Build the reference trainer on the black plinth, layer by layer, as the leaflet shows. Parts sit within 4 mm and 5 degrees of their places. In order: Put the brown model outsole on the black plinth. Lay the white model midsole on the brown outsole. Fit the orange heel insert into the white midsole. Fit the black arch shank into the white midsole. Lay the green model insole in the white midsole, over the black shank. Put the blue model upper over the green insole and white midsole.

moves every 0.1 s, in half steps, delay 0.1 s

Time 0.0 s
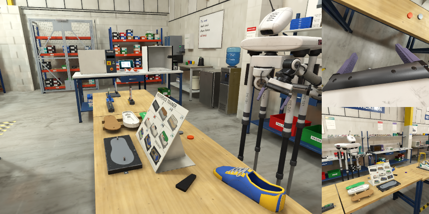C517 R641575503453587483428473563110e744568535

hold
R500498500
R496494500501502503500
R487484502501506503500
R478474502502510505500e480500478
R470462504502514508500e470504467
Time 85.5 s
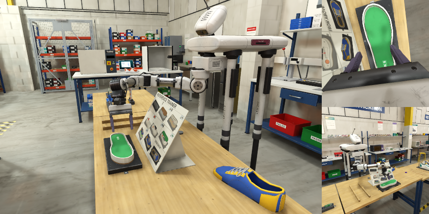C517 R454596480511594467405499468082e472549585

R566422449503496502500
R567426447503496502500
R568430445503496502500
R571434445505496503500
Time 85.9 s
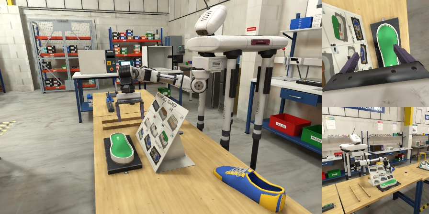C517 R468580470510595470406499465100e473539574

R573438442505496503500
R576442441506496502500
R577448440506496502500
R580452439505496503500
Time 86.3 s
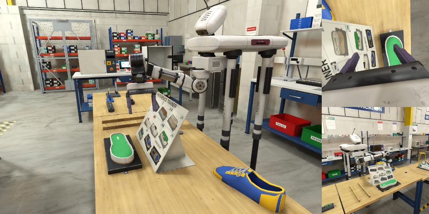C517 R483567458509596474407499463100e477529559

R583456439505496503500
R584460437505496503500e536478415
R585468435505494503500e536502408
R588474435505494503500e542504407
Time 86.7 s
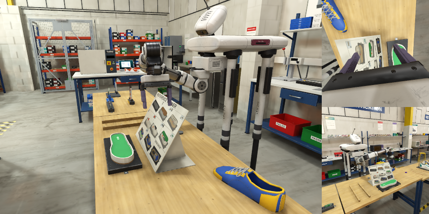C517 R501558445507597478408498460100e484525541

R590482436506496502500
R593486438505496503500
R594496440505496503500
R594504440505494503500
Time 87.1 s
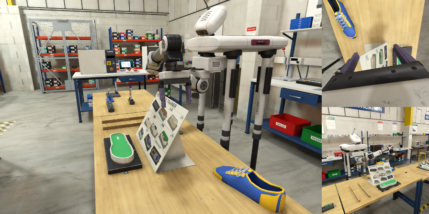C517 R520554431506598482410498457100e496523523

R593514441505494503500
R594522444505496503500
R594530447506496502500
R592538450506494502500
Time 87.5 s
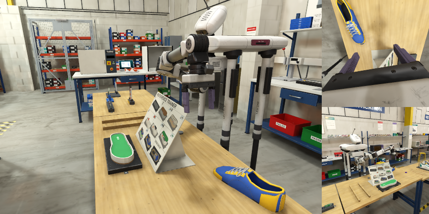C517 R539558419504599487412498453100e512525508

R590548453505494503500
R586556458507494505500
R584564464508496503500
R582572467506496502500
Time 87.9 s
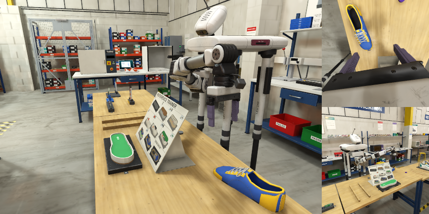C517 R558568410503600493414498450100e528531496

R577578471505494503500
R572582478505494503500
R567586481506494502500
R559590486506496502500
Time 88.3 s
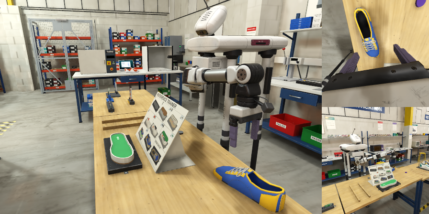C517 R574585405501600497416499446100e542540489

R549584490503496502500
R533570494502498501500
R518548498
R508528499
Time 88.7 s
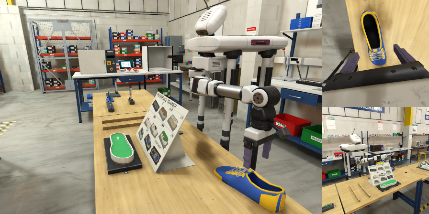C517 R583601403500600500417500445100e549548486

R501510498
R500502500
hold
hold
